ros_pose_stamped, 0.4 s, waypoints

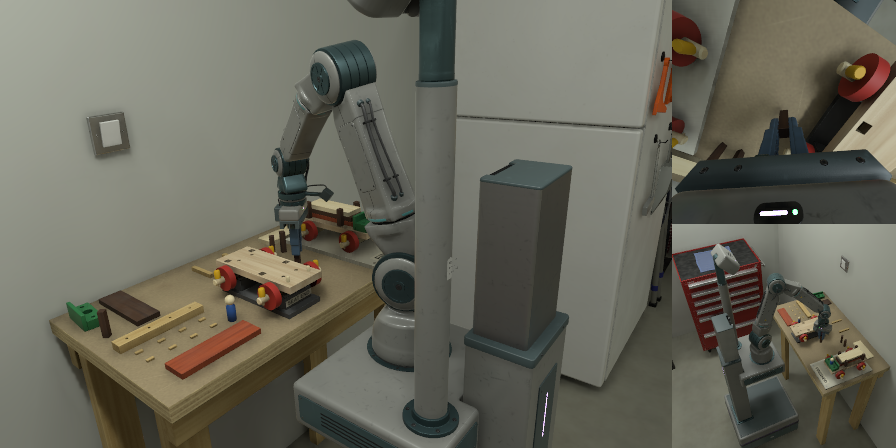R 449 -91 71, 0 0 -100, -53 85 0, 13. Base. Camera -415 743 575, 62 -71 -35, -76 -64 -5
pose: {position: {x: 0.4486, y: -0.0909, z: 0.0712}, orientation: {x: -0.276, y: 0.961, z: 0.000, w: 0.001}}
gripper: {position: 0.0127}
base: {forward: 0.0000, left: 0.0000, turn_left: 0.000}

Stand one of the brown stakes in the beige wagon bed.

pose: {position: {x: 0.4267, y: -0.0526, z: 0.1379}, orientation: {x: -0.156, y: 0.988, z: 0.001, w: -0.003}}
gripper: {position: 0.0004}
